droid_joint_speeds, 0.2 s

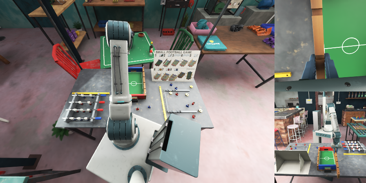R joints 67 46 9 96 -10 40 15, 328 -463 125, -2 3 -100, -92 -39 0, 16. Torso joints 593. Base. Head -67 56. Camera -50 84 812, 22 -51 -83, -92 -39 0

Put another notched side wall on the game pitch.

[-0.04, 0.18, -0.04, -0.03, -0.02, -0.15, 0.01, 0.93, 0.000, 0.000, 0.000, 0.00, 0.00, 0.00]
